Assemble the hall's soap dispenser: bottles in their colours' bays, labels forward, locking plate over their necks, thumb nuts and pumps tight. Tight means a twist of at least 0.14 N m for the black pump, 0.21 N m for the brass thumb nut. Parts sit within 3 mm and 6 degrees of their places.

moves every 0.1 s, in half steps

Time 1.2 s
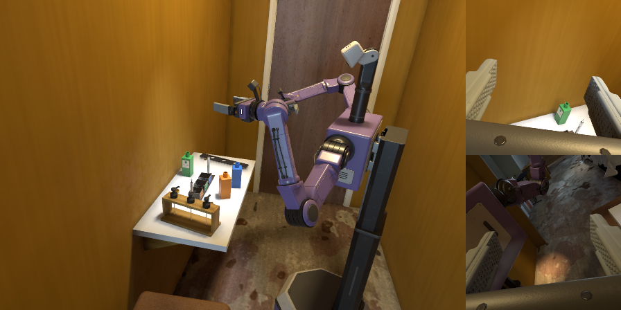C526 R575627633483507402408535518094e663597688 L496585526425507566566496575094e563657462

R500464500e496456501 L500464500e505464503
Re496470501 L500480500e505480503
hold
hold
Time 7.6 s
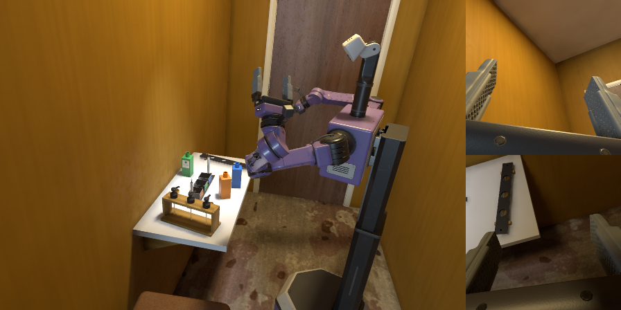C526 R582649696426562526533500594094e707625683 L531549480503418557588530538094e530640518

L556478496531518567500e498376609
L548492485539516565500e514370599
L531512475544518560500e528370590
L512528473549520553500e540376577
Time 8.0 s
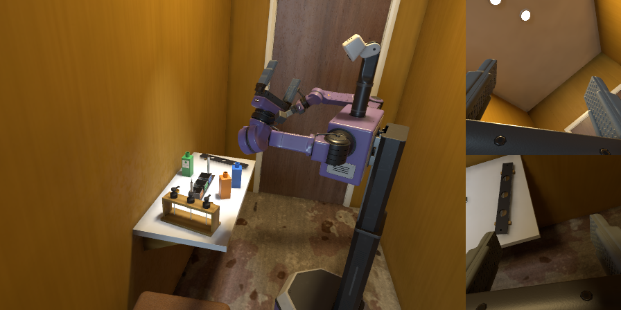C526 R582649696426562526533500594094e707625683 L540547478543417536574555539094e532617537

L498534480547524545500e549382565
L490528494544528539500e557388555
L490518508537530535500e563396543
L494508520532532532500e566406537
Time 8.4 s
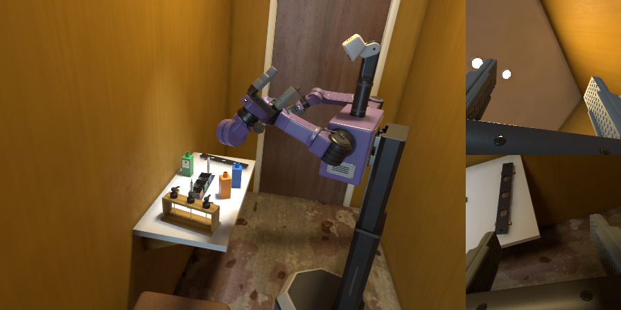C526 R582649696426562526533500594094e707624683 L539552476568427503565562544094e541596548

L497500525527530531500e566420530
L500496529523528528500e564430522
L503492530518526527500e561440517
L505490530515524523500e556450514
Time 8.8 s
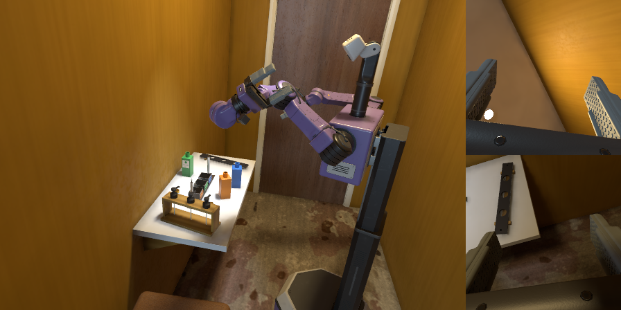C526 R582649696426562526533500594094e707624683 L538552481579442479561567542094e553582553

L506488525513520520500e550460511
L505490523509516514500e541470507
L504492518507512513500e530478506
L503494512504508507500e519486504
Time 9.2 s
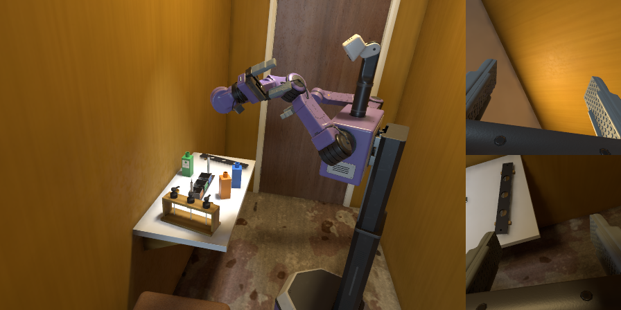C526 R583649696426562526533500594094e707624683 L539550486581452466558571540094e562576555

L501496506503504503500
hold
hold
hold
L500502498
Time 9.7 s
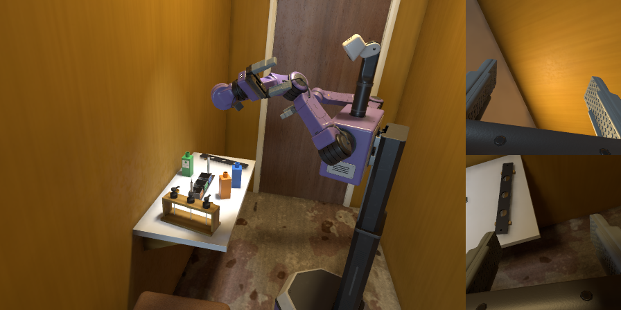C526 R582649696426562526533500594094e707624683 L540550486581454464558571540094e563575555

L490508492502502498500
L475518481502504491500
L458534466505508485500
L439554454510512479500
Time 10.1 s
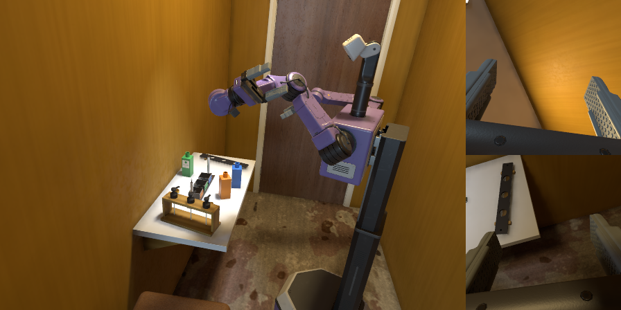C526 R583649696425561526533500594094e707624683 L534554482577450461563567539094e561575553

L423576441515518474500
L411598432520524471500
L401624426526528468500
L397650425532534468500
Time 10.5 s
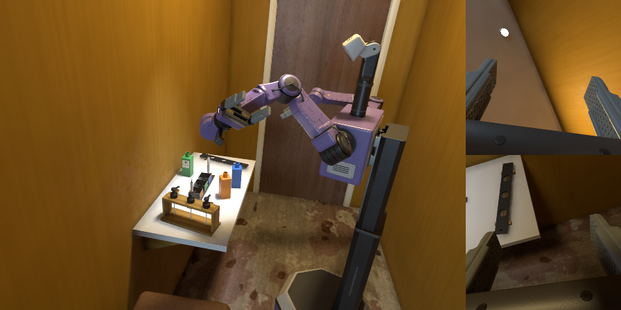C526 R583649696425561526533500594094e707624683 L518573470560444443580548536094e554575543

L395678427539540471500
L400700438548544477500
L406718456556548485500
L415730478564548494500
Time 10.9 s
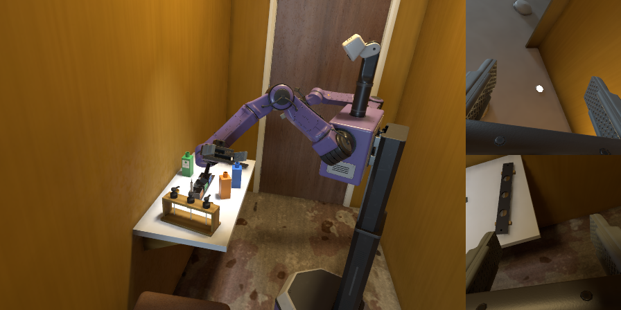C526 R582649696425562526533500595094e707624683 L500610459534459415593528523094e545579527

L425734503573546504500
L433726531579542513500
L437708557585536524500
L440684579588530534500
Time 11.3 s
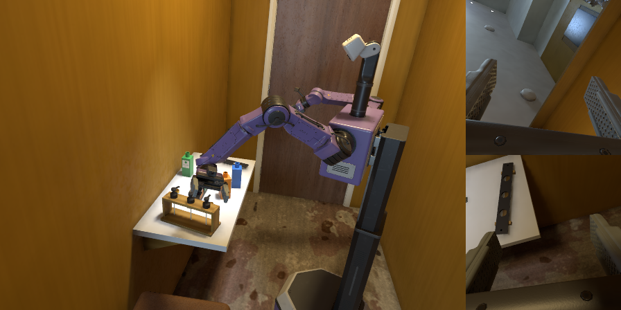C526 R582649696426562526533500595094e707624683 L487650465511507401595529513094e540587508

L443652593589520541500
L444616599588510546500
L442580597587502550500e513554401
L440546589581496551500e518556406
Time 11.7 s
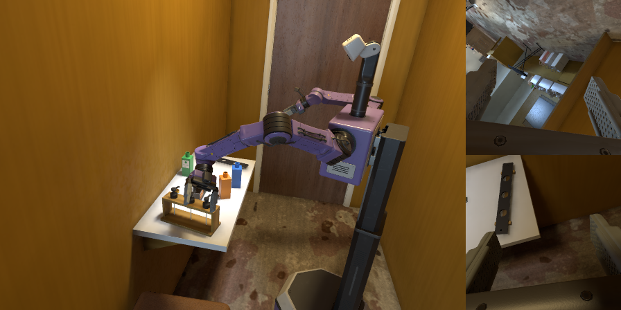C526 R582649696426562526533500594094e707624683 L477671483496558419585545528094e540595491

L441518577577490550500e523554413
L444494560570484548500e525548427
L448480544561482544500e525546437
L455470529551482538500e523542448
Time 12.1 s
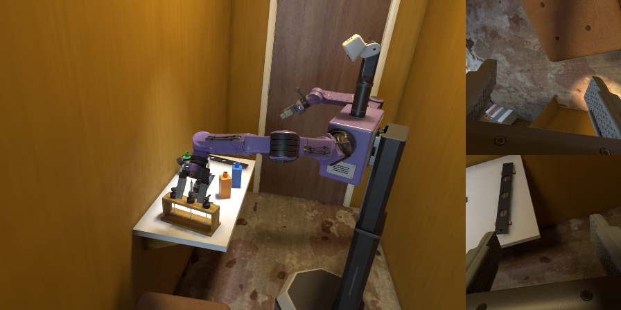C526 R582649696426562526533500594094e707624683 L467670493481583447566551556094e544605477

L462468515542484532500e521538456
L471472507534486525500
L480480502524488517500
L490488500
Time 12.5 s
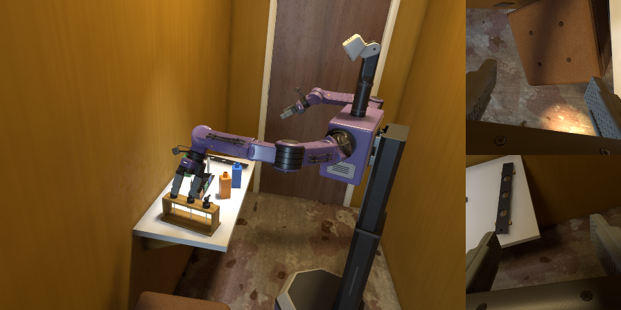C526 R582649696425561526533500594094e707624683 L462665494472588463553547571094e548610471

L496494501505498505500
hold
hold
hold
hold
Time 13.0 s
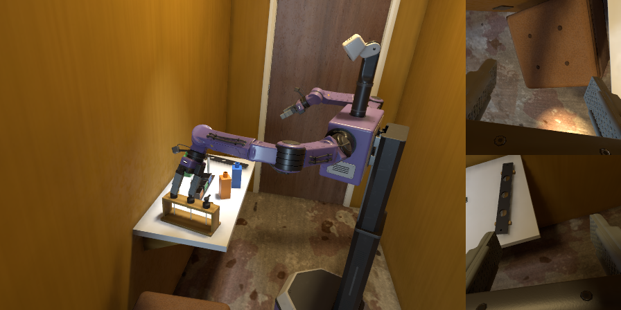C526 R582649696426562526533500594094e707624683 L461665495471588464552547572094e548611470

B502500504
L500500500 B508500513
B516500526
R492502502 L496504499 B523501539
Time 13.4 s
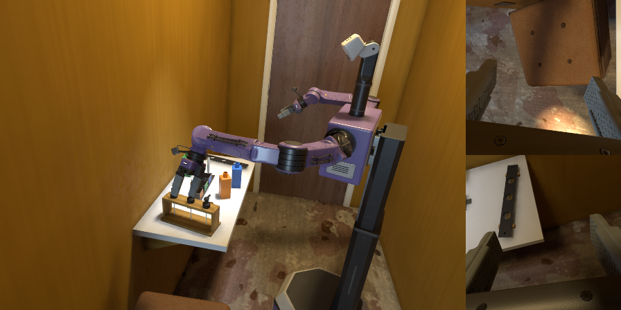C526 R576648695424561523529500596094e700624686 L462664489472588463549547574094e549611468

R490504500 L493506497 B529501550
R491502498 B534502558
B539502565
L502500498 B542503572
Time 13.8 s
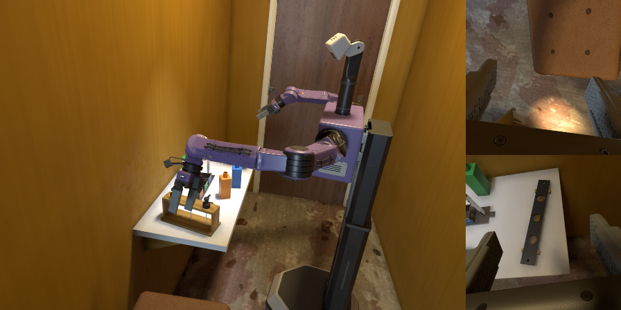C526 R540649687422561510512500599094e664624700 L464665465479588458536547581094e554611458

B544503575
B546503576
B546503575
L500500498 B544503575
